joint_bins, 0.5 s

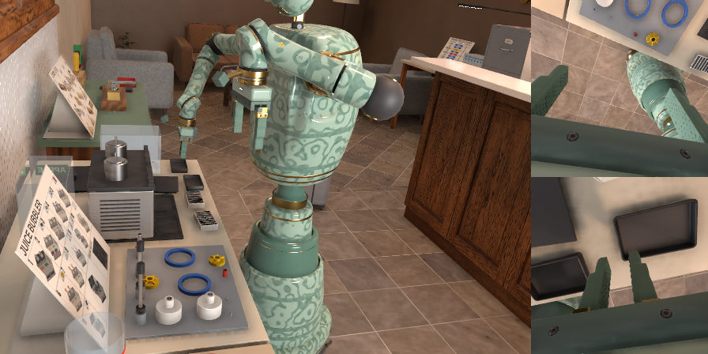R joints 76 83 -123 118 -143 53 -131, 272 -417 84, 7 -2 -100, -18 -98 1, 22. L joints 108 79 -84 120 151 -133 92, 360 376 430, 0 0 -100, 0 -100 0, 110. Torso joints 374. Base. Camera 792 1320 762, -43 -82 -38, -90 42 10

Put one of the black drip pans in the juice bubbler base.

118 119 127 116 126 115 138 52 128 128 128 128 128 128 128 255 128 128 128 128
